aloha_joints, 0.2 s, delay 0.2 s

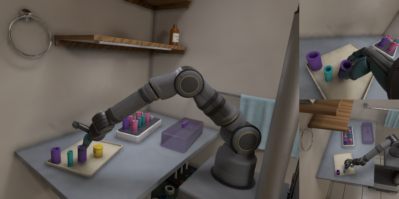R joints -42 42 -7 86 -58 38 142, 579 267 68, 39 32 -87, 63 -77 0, 30, tips 13 17 105, 18 59 105, 3 59 105. Torso joints 533. Base. Camera -79 692 466, 60 -77 -23, -78 -62 6
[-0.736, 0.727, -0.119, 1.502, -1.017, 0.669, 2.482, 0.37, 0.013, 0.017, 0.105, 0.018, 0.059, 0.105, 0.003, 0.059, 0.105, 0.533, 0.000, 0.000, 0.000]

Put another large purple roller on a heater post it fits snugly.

[-0.597, 0.516, -0.103, 1.594, -0.931, 0.654, 2.250, 0.19, 0.013, 0.029, 0.103, 0.018, 0.052, 0.104, 0.004, 0.055, 0.104, 0.533, 0.000, 0.000, 0.000]
